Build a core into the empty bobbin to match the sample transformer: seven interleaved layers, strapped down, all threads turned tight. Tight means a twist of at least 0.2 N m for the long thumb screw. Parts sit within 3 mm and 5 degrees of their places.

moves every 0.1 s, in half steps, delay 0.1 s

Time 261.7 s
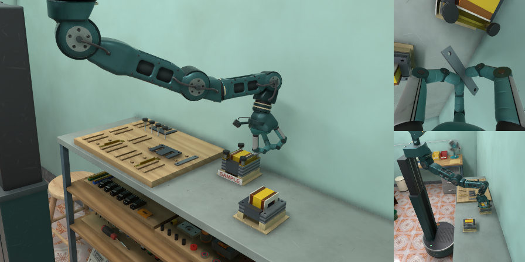C521 R566629542536592512573464558008t500492628i518511640m493504629e495567523

R489520383472458518500
R476522388475454524500
R469522392480452528500
R464518404485454527500
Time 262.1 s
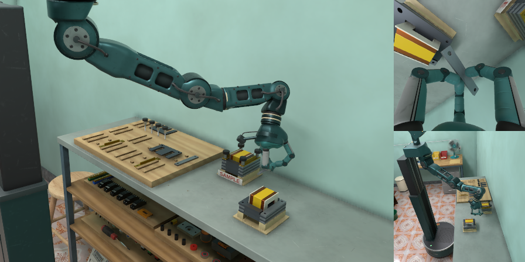C521 R564633517522598504554485583008t500492628i518511640m493504629e496571514

R465514421490458526500
R473510444495468520500
R483506465498480514500
R490502485499490507500
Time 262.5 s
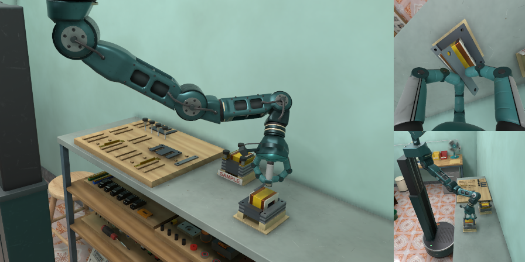C521 R556636499503600500528499596008t500492628i518511640m493504629e494577507

hold
hold
hold
hold
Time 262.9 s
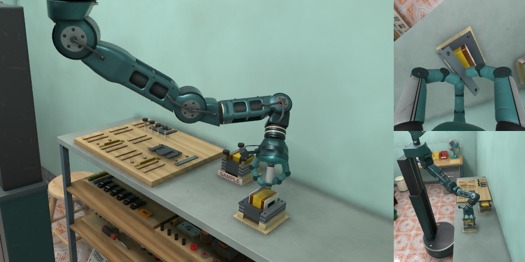C521 R555637497500600500523500597008t500492628i518510640m493504629e494578506

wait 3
R500498500e500510500
Re500520500
R500500500e500524500
Re500520500
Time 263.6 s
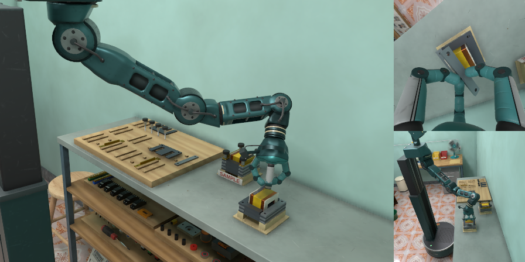C521 R555637497500600500524500597008t500492628i518510640m493504629e494580506

R500500500
hold
hold
hold
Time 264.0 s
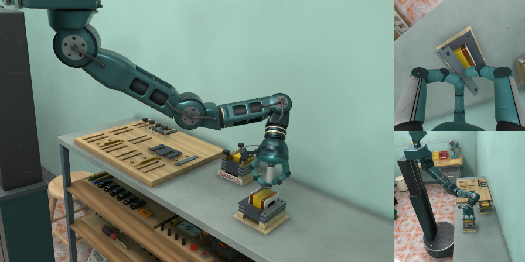C521 R555637497500600500524500597008t500492628i518510640m493504629e494582506

hold
R501504501500502500500
R500510503500504500500
R502516504500506500500
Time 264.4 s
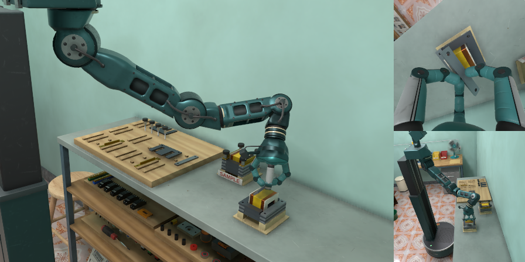C521 R555638497500600500525500597008t500492628i518510640m493504629e494582506

R502520504500506500500
R502520504500506500500
R500518503500506500500
R501512501
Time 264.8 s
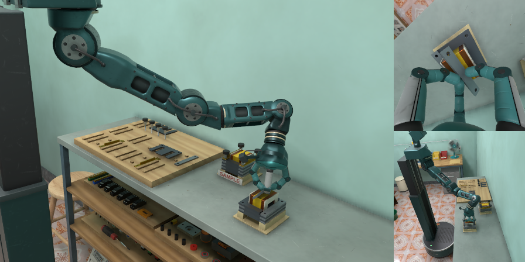C521 R555642498500600500529500596008t500492628i518510640m493504629e495580507

hold
hold
R500508500i478488480
Rt500498503i484491484m505497498
Rt500489508i495497492m493504505
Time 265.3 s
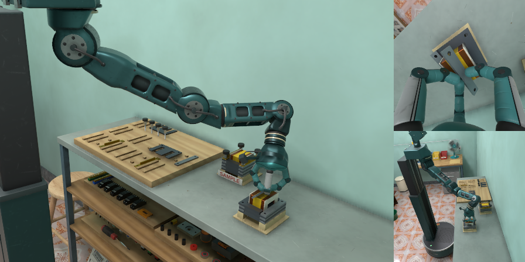C521 R556642498500600500530500595008t500492628i518510640m493504628e496579507

Rt500482509i504502496m485509508
Rt500482509i505503497m483510509
Rt500488504i504503498m484509507
Rt500496501i503502500m494504502
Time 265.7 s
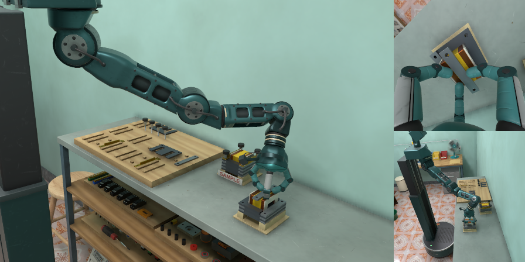C521 R556643498500600500530500595032t500475636i522512636m479512636e496579507

Rm499501500
hold
Rt500501500m502499499
hold
hold
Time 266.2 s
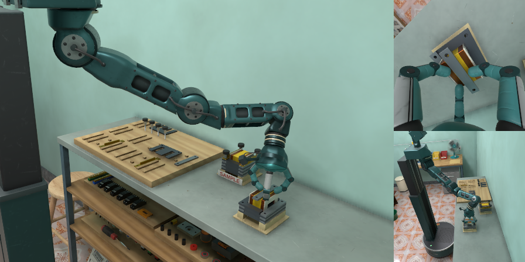C521 R556643498500600500530500595038t500473637i524514636m476514637e496579507

R499496501
R499494501
R500490500
R500486500
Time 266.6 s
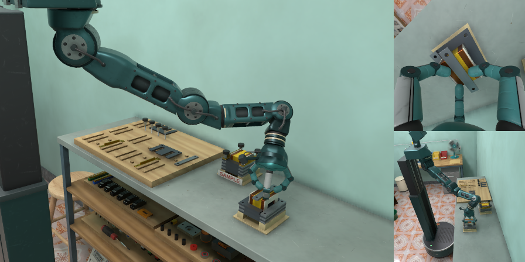C521 R556642498500600500530500595037t500473637i524514636m477513636e496579507

R500482500
R499482499
R500484500
R500488500
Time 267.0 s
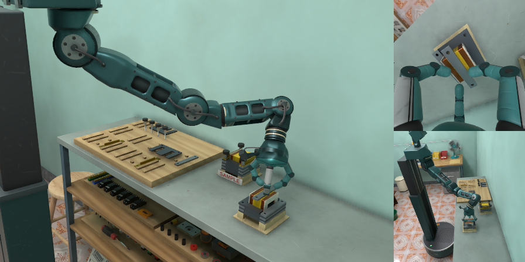C521 R556639498500600500530500595037t500473637i524514636m477513636e495580507

R500492500
hold
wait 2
R500490500e500492500
R500478500e500480500
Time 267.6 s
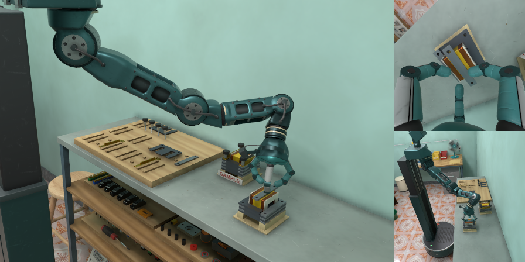C521 R556638498500600500530500595037t500473637i524514636m477513636e495580507

R500472500e500472500
R500480500e500478500
Re499490499
hold
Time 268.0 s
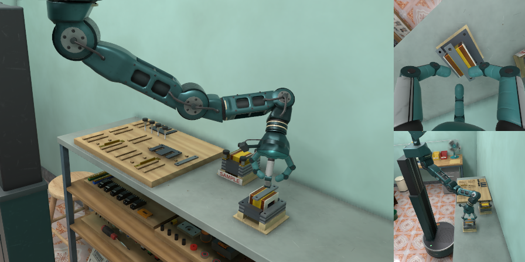C521 R556633498500600500530500595037t500473637i524514636m477513636e495575507

hold
hold
hold
R501498499500492500500
R503498497500480500500
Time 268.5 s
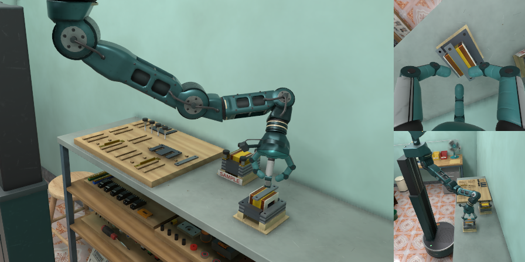C521 R556633498500600500530500595037t500473637i524514636m477513636e495575507

R504500493500464500500
R505500491500450500500
R508498488500438500500
R509498487500432500500
